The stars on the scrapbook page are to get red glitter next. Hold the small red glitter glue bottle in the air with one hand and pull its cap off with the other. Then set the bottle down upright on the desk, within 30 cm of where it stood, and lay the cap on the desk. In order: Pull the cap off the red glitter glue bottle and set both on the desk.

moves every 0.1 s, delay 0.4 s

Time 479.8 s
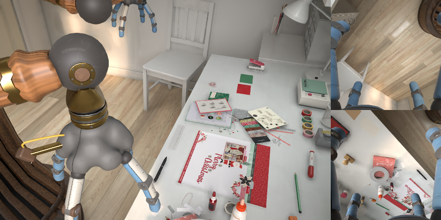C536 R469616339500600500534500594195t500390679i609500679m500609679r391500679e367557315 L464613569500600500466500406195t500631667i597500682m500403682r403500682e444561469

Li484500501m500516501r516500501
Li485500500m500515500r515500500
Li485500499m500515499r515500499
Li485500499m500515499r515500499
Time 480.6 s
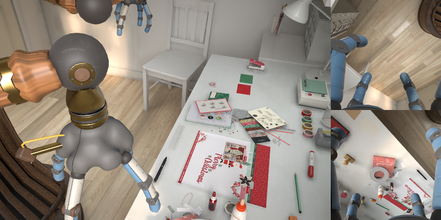C536 R469616339500600500534500594195t500390679i609500679m500609679r391500679e367557315 L464613569500600500466500406182t500642658i560500684m500440684r440500684e444561469

L498499501i492500497m500514496r508500497
Li495500498m500514495r505500498
Lm500514495
Lm500514494
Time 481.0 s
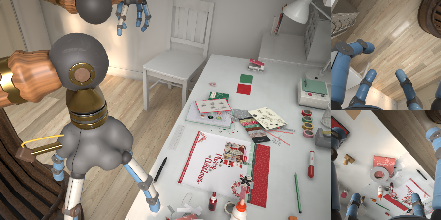C536 R469616339500600500534500594195t500390679i609500679m500609679r391500679e367557315 L464613569500600500466500406164t500642658i542500681m500458681r458500681e444561469

Li499500499m500513493r501500499
Ri501500500r499500500 Lm500513493
Ri507500497r493500497 Lm500512493
Ri517500492r483500492 Lm500512492
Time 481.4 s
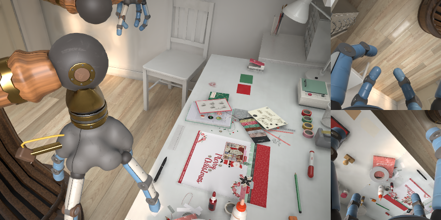C536 R468616339500600500534500594195t500390679i609500679m500609679r391500679e367557315 L463613569500600500466500406147t500642658i538500680m500475676r462500680e444561470

Ri526500486r474500486 Lm500512491
Ri529500482r471500482 Lm500511491
Lm500511491
Ri511500491r489500491 Lm500510490
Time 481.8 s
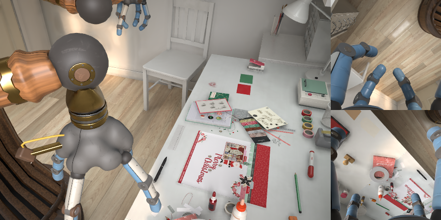C536 R468616339500600500534500594195t500390679i616500676m500609679r384500676e367557315 L463613569500600500466500406131t500642658i537500679m500490667r463500679e444561469

Lm500510490
Lm500509490
Rt500503500m500497500 L500500498m500509489e499495497
R499501504500498498500t500509500m500491500 L503504489498498499500m500508489e497481488
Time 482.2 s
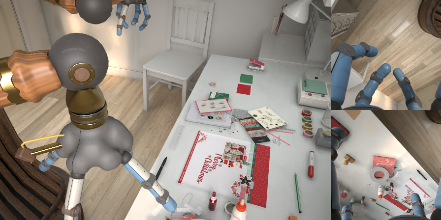C536 R468616339500600500534500594195t500390679i644500659m500609679r356500659e367557315 L463613569500600500466500406118t500642658i537500679m500504655r463500679e444561469

R499503507501495496500t500512500m500488500 L507508477495495499500m500508489e495479485
R499506509501493494500t500510500m500489500 L511512464493493498500m500507488e490488480
R499507510501492493500t500507500m500489500 L514515456492492498500m500507488e486494475
R499507511501491492500t500505500m500489500 L515517453492491498500m500506488e484496474
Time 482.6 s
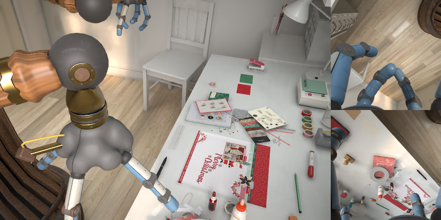C536 R469616340501600500533500594192t500394679i646500657m500605679r354500657e367558315 L464614567501600499467499406107t500642658i537500679m500515642r463500679e444557468

R499507512502491492500t500505500m500489500 L516517453491491497500m500505488e485495477
R499508512502491493500t500506500m500489500 L515517454491492497500m500504490e485494478
R499507512502491493500t500508500m500489500 L515517454491492497500m500502492
R499507512502491492500t500508500m500489500 L516517454490491497500m500501493
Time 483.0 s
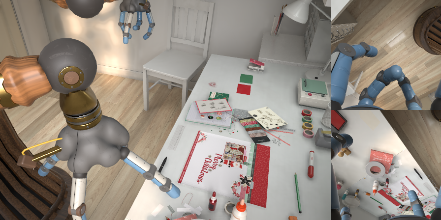C536 R469619344511599502521496598165t500406679i646500657m500591679r354500657e362562313 L470620548504599488479489403099t500642658i537500679m500523628r463500679e438553458

R499507511501491492500t500508500m500489500 L515517454490491497500m500500495
R499508512501491493500t500508500m500489500 L515517454491491497500m500499496
R499508512502491493500t500508500m500488500 L515517454491491497500e486491484
R500508512502491492500t500508500m500488500 L515517454491492497500
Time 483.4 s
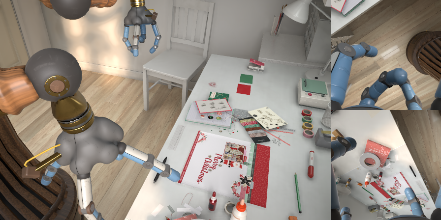C536 R469623349521597507506491599143t500415679i646500657m500577679r354500657e356569311 L478628527510597476492477403095t500642658i537500679m500526617r463500679e431551449

R500507512502491492500t500508500m500488500 L516517454491492497500
R500507512501491492500t500509500m500487500 L515517455491491497500
R500508512501491492500t500511500m500487500 L515517455491491496500e484505486
R499508512502492493500t500512500m500487500 L516517454491491496500
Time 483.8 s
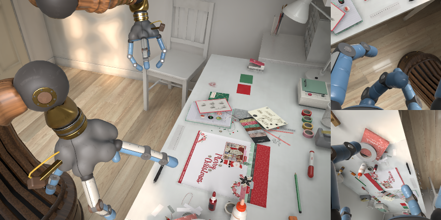C536 R470627354531594513491490599119t500425679i646500657m500564679r354500657e351576311 L485636505517592465504464407096t500642658i537500679m500526613r463500679e425547441

R499507512502492493500t500512500m500487500 L515518454491491497500
R500508512501491492500t500513500m500487500 L515518454491491497500
R500508511501491492500t500513499m500487499 L516517454491491496500
R500508512502491493500t500513499m500486499e492513503 L516517454491491496500
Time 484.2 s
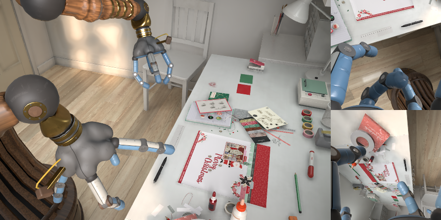C536 R470630359539590519476489597091t500438679i646500657m500549679r354500657e346582311 L493644484526586456514452414096t500642658i537500679m500526613r463500679e418548435

R500507512502491493500t500513500m500487500 L515517454491491497500
R500507512502491492500t500511500m500489500 L515517455492491497500e491502494
R500508512502491492500t500511500m500494500 L515518454492491496500e491504494
R500508512501491493500t500512500m500496499 L516518454491491496500e492508495
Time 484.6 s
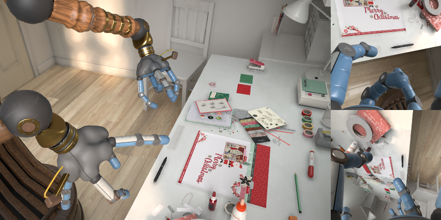C536 R471634364545585527462491592060t500454679i646500657m500533679r354500657e341589312 L500652462535578449524440424096t500642658i537500679m500526613r463500679e412548431

R500508511501492493500t500512500 L516518454491491497500e493511496
R500507511502492492500t500502499i499500501m500495498r501500501 L516516454492491497500e490517495
R500508512502491492500t500507495i496500504m500485492r504500504 L515517454492491496500e481532492
R500508512501491493500t500501500i500500501m500501500r500500501 L515518454491491496500e479536493
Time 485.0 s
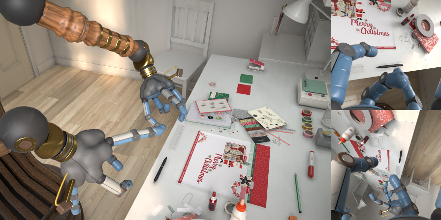C536 R472638369550579536448494585035t500469679i646500657m500523679r354500657e337595314 L508660441545570445531429436096t500642658i537500679m500526613r463500679e409549428

R500508512501491493500t500507498i498500502m500495497r502500502 L515518454491490496500e481538496
R500508512502491492500t500511496i495500504m500490494r505500504 L516517455492490496500e482535498
R500508511502492493500t500515492i492500507m500481488r508500507 L514517456492491496500e489530502
R500505509501493494500t500509495i492500506m500487492r508500506 L512513465493493497500e492528504
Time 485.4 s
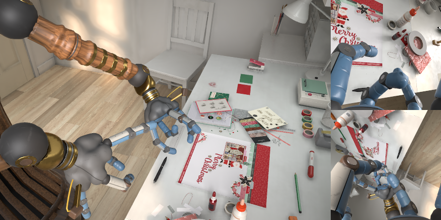C536 R472641374553572545437499577017t500477676i644500659m500514674r356500659e334601317 L515667419555561443536421451096t500642658i537500679m500526613r463500679e402559425

R500504507501495496500t500490506i508500493m500514508r492500493 L508509477496495498500e491527504
Rt500489507i510500491m500518510r490500491 L503504490498497498500
R499499503m500517509
Rm500508504 L500499502
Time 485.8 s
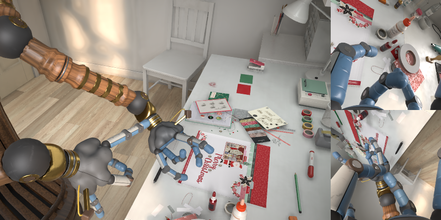C536 R473645378554565553427505569000t500488672i636500666m500504668r364500666e332606320 L522674400564552444539415466096t500642658i537500679m500526613r463500679e396572425

hold
hold
hold
R499498502 L501498502
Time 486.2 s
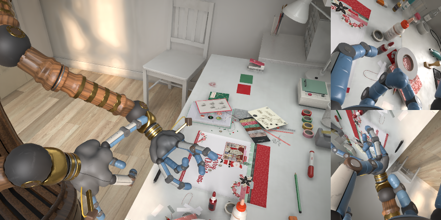C536 R473645379554564554426505567024t500478679i645500658m500521678r355500658e332607320 L523675397566550444539414468096t500642658i537500679m500526613r463500679e394575425

hold
L500498502
hold
hold
L500500501
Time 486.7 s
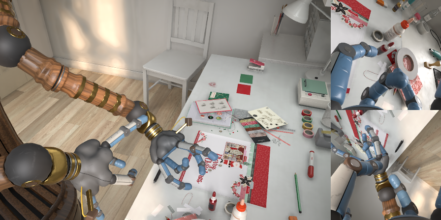C536 R473645379554564554426505567025t500477679i646500657m500522679r354500657e332607320 L523675397566550445539413468096t500642658i537500679m500526613r463500679e394575425

L505507497
L511514492
L515519489
L517521486
L519521485
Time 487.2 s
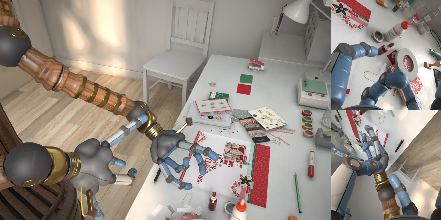C536 R472645379554564554426505567025t500477679i646500657m500522679r354500657e332607320 L524677396566550444539413468096t500642658i537500679m500526613r463500679e395577426

L518519486
L514513489
L508507493
L503502498
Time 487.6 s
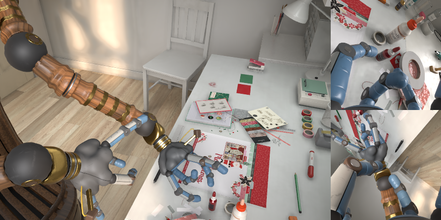C536 R473645379554564554426505568025t500477679i646500657m500522679r354500657e332607320 L532686390566550445539414468096t500642658i537500679m500526613r463500679e404585435

hold
hold
hold
hold
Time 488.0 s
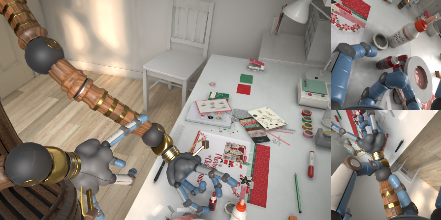C536 R473645379554564554426505568025t500477679i646500657m500522679r354500657e332607320 L537691386566550444539414468096t500642658i537500679m500526613r463500679e409590442

hold
hold
L498498501
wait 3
Li494500501r506500501
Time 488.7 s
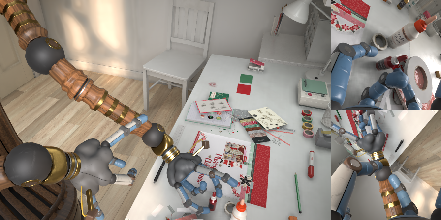C536 R473645379554564554426505567025t500477679i646500657m500522679r354500657e332607320 L537691386566550445539414468096t500642658i537500679m500526613r463500679e409590442

L499499502
Li494500501r506500501
Li494500500r506500500
Li493500500r507500500
Li492500499r508500499
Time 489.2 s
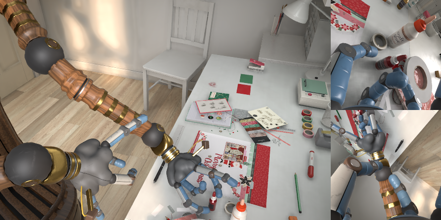C536 R473645379554564554426505567025t500477679i646500657m500522679r354500657e332607320 L537691386566550445539413468096t500642658i533500680m500526613r467500680e409590441

Li491500498r509500498
Li490500497r510500497
Li490500496r510500496
Li490500496r510500496
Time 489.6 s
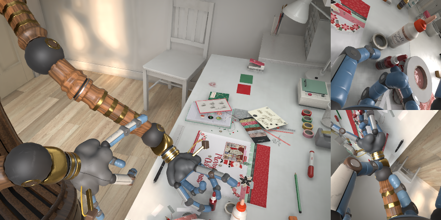C536 R473645379554564554426505567025t500477679i646500657m500522679r354500657e332607320 L537691386566550445539413468096t500642658i526500680m500526613r474500680e409590441

Li489500495r511500495
hold
Li494500500r506500500
Li487500493r513500493
Lr514500492
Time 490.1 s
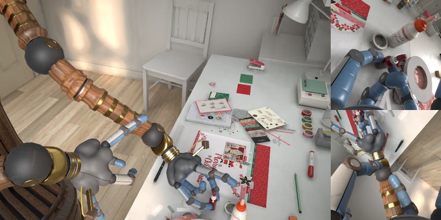C536 R473645379554564554426505567025t500477679i646500657m500522679r354500657e332607320 L537691386566550445539413468096t500642658i519500678m500526613r481500678e409590441

hold
hold
Lr513500493
hold
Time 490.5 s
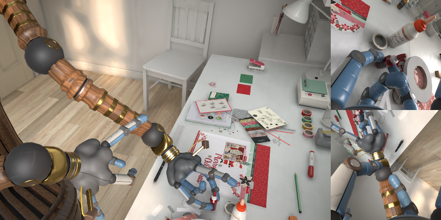C536 R473645379554564554426505567025t500477679i646500657m500522679r354500657e332607320 L537691386566550445539413468096t500642658i519500679m500526613r481500679e409590441

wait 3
R500497503 L498490502
R502494505 L496481502500502500500
R505492507 L493477503500508500500
R506492509 L490479506500514500500
R508493510 L486481508500517500500
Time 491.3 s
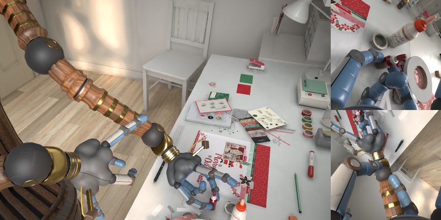C536 R473645380554564554426505567025t500477679i646500657m500522679r354500657e332607320 L537689387566550445539413468096t500642658i519500678m500526613r481500678e408589440

R508494510 L482482510500517500500
R508496510 L478483512499518500500e507494502
R508499510 L473485512499518501500e508496503
R508502510 L469487514500518501500e504499502
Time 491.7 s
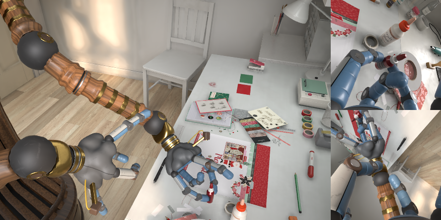C536 R476642383554564554426505567025t500477679i646500657m500522679r354500657e336606321 L532680388556550434532413461096t500642658i519500678m500526613r481500678e408583437

R508503510 L466488514500518501500
R507505510 L464491515499517501500
R506506509 L463493516499516501500
R506508508 L463495516499515501500
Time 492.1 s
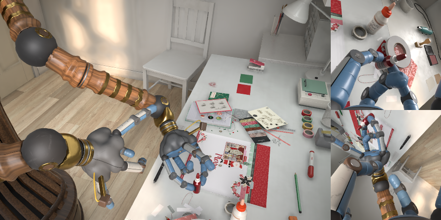C536 R480642387554564554426505567025t500477679i646500657m500522679r354500657e341605322 L520674393537550422521414454096t500642658i519500678m500526613r481500678e407580435

R506508507e509500504 L463496515499514501500
R504507506 L470497513499512500500
R502505505 L479498509500508500500e501503502
R501502503 L488499505500505501500
